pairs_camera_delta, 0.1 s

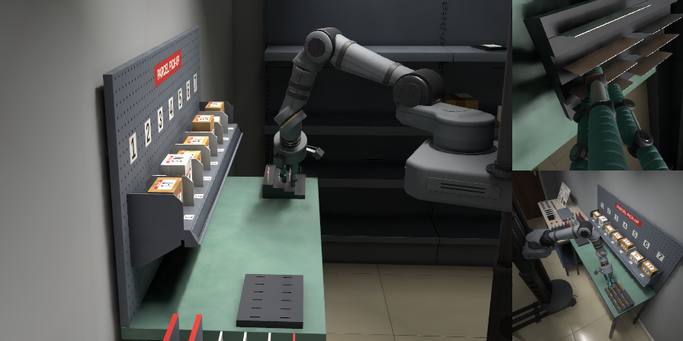R 109 28 2178, 4 61 79, -45 -70 55, 22. Camera 706, -1 -96 -29

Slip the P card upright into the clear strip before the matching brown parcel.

position x=+0 y=+0 z=+1 grip=-22
